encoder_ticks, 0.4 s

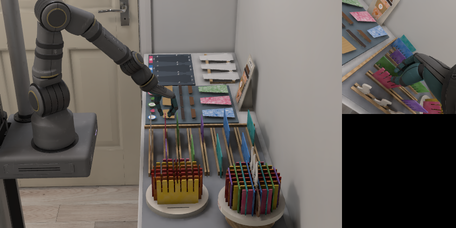R joints 53 2 77 137 -65 18 82, 415 122 920, 0 0 -100, 100 0 0, 12, tips 13 27 105, 17 52 105, 3 52 105. Torso joints 530. Base. Camera 390 -1490 1811, 2 87 -49, 100 -3 0
2652,2074,2927,3604,1313,2254,2981,12,13,27,105,17,52,105,3,52,105,530,0,0,2048

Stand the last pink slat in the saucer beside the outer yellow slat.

2591,2133,2874,3611,1166,2289,3104,13,13,27,105,17,52,105,4,51,105,530,0,0,2048
